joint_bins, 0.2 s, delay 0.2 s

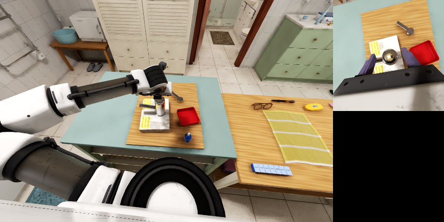R joints -84 106 83 138 -74 -66 113, 671 80 194, 56 4 -83, 8 -100 0, 72. Torso joints 635. Camera 244 7 619, 61 6 -79, 9 -100 0

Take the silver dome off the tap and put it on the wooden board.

128 128 129 128 129 128 128 167 128
